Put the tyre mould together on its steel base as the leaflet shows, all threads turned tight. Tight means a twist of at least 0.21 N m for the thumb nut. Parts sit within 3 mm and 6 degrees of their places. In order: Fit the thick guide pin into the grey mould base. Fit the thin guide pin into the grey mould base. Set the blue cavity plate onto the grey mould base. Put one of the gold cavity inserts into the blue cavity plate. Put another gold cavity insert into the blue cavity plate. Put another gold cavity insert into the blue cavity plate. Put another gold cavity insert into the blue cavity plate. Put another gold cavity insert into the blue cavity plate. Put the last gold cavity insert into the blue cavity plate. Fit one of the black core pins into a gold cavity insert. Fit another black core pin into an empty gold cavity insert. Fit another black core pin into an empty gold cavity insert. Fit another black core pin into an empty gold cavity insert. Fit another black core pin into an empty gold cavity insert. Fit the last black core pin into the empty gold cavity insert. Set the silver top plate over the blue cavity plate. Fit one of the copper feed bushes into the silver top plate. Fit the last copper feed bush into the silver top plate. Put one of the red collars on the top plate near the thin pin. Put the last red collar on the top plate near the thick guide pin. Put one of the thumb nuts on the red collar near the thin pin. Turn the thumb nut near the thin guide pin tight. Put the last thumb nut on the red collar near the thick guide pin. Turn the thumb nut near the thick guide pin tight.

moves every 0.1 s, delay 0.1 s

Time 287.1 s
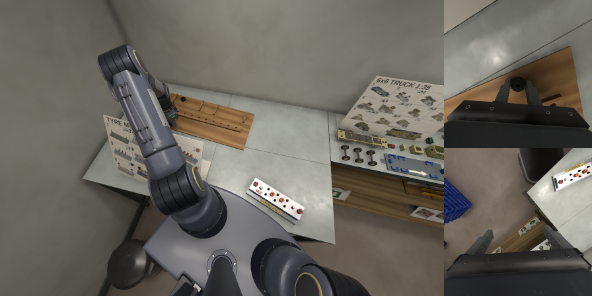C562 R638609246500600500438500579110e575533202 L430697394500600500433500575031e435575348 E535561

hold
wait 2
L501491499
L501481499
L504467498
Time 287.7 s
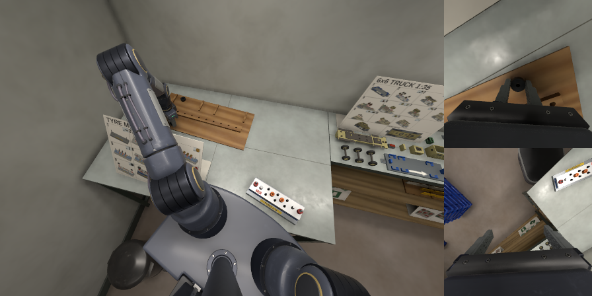C562 R638609246500600500438500579110e575533202 L431694394500600500433500575031e435574347 E535561

L509457496
L520455491
L532462486
L542475483
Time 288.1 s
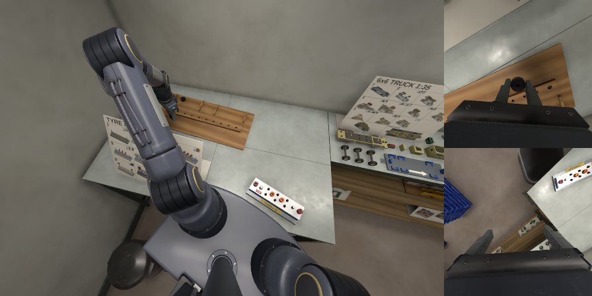C562 R638609246500600500438500579110e575533202 L437677392500600501433500574031e439562340 E535561

L549488481
L550496480
L551499479e518491497
L551499478
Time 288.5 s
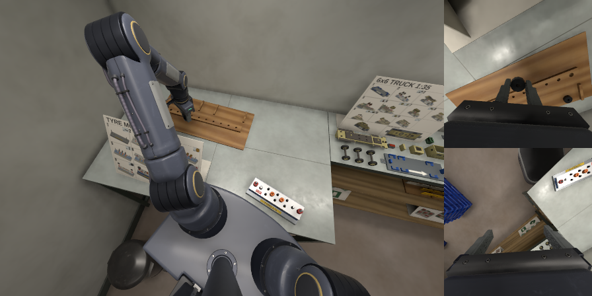C562 R638609246500600500438500579110e575533203 L458673383500600500433500575031e447553336 E535561

L550499478500500500500
L551499477
L551500476
L549500475
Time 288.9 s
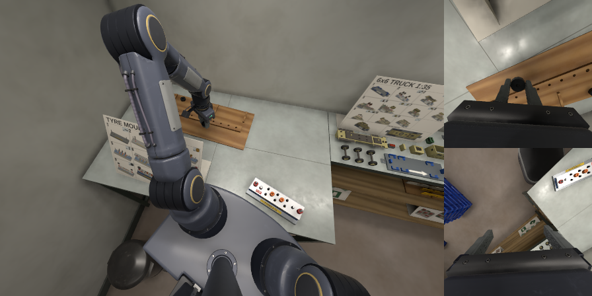C562 R638609246500600500438500579110e575533202 L480673374500600500433499575031e457549335 E535561

L549499473
L549499472
L548499471
L546500470
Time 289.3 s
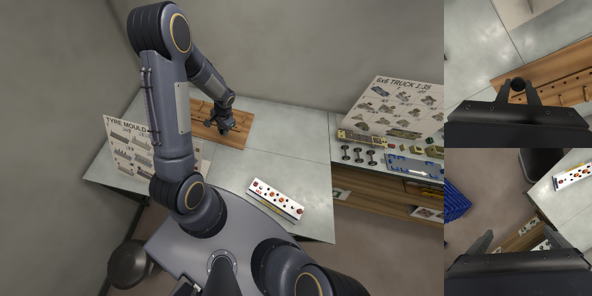C562 R638609246500600500438500579110e575533202 L502673362500600500433499575031e470547335 E535561

L545500468
L544499466
L543499465
L542499463
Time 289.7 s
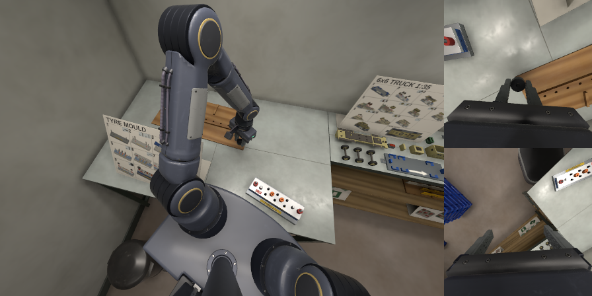C562 R638609246500600500438500579110e574533202 L522673348500600500433500575031e484546331 E535561

L540500462
L538500461
L537499458
L534499457
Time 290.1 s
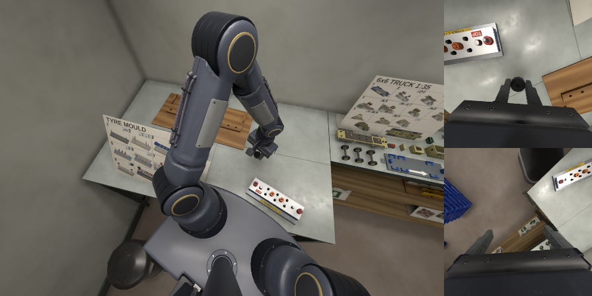C562 R638609246500600500438500579110e574533202 L539673331500600500433499575031e499546324 E535561

L533499455
L532500454
L531500454
L530499453e524505475
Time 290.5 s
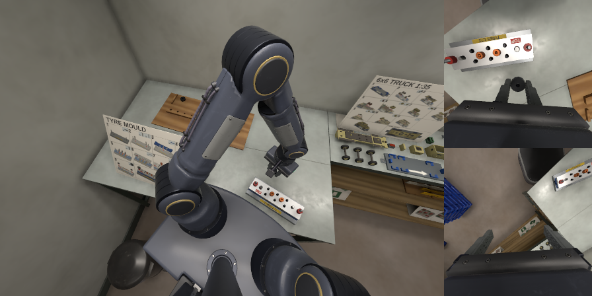C562 R638609246500600500438500579110e574533203 L554673312499600500433499574031e512547313 E535561

L530499453e523506475
L529500454e522508474
L530500454
L528501457
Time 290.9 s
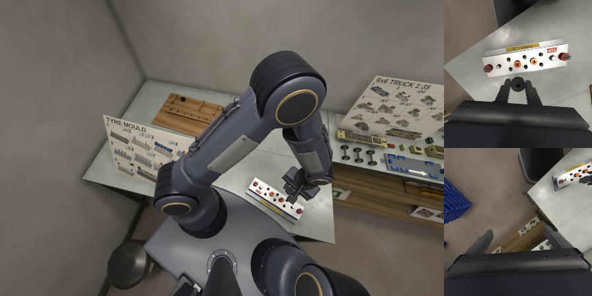C562 R638609246500600500438500579110e574533203 L567673291499600500433499575031e522550301 E535561

L525504461
L518508472
L509509485
L503506494
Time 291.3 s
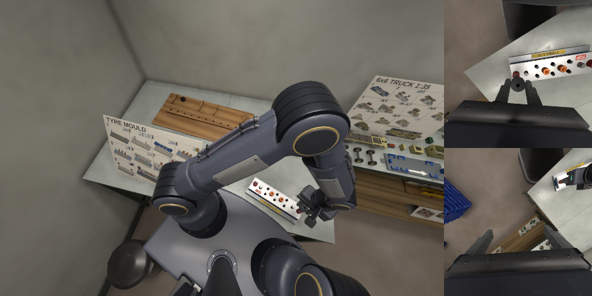C562 R637609247500600500438500579110e574533203 L577676277499600500433500574031e530555291 E535561

hold
hold
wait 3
L497499501
hold
